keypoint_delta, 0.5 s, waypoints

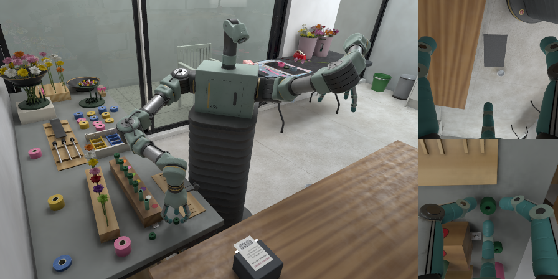R -96 830 786, 0 100 0, 6 0 -100, 37, tips 0 -27 146, 23 14 146, -23 13 147. L 590 453 1128, 0 100 0, -98 0 20, 142, tips 0 82 147, 71 -41 147, -71 -41 147. Base. Camera 858, 2 51 86, 100 -4 0

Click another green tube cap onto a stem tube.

R500512500500500496501500505t500501500i499499500m501500500 L500500500500500499500500499 B500500500
